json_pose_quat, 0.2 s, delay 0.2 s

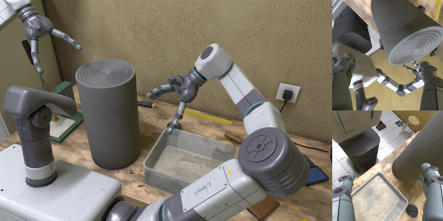R 440 -150 350, -34 58 -75, 65 72 26, 126, tips 0 -75 146, 12 74 147, -12 74 147. L 444 227 462, -10 -62 -78, 79 -53 32, 126, tips 0 75 145, 12 -74 147, -12 -74 147. Camera -215 -423 895, 74 29 -61, 37 -93 2
{"right": {"position": [0.440, -0.150, 0.350], "rotation": [0.268, -0.294, -0.887, -0.236], "gripper": 0.126, "thumb": [0.000, -0.075, 0.146], "index": [0.012, 0.074, 0.147], "middle": [-0.012, 0.074, 0.147]}, "left": {"position": [0.444, 0.227, 0.462], "rotation": [0.275, 0.853, 0.402, -0.188], "gripper": 0.126, "thumb": [0.000, 0.075, 0.145], "index": [0.012, -0.074, 0.147], "middle": [-0.012, -0.074, 0.147]}}

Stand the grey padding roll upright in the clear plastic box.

{"right": {"position": [0.470, -0.122, 0.336], "rotation": [0.334, -0.369, -0.816, -0.295]}, "left": {"position": [0.434, 0.276, 0.434], "rotation": [0.336, 0.765, 0.498, -0.233]}}
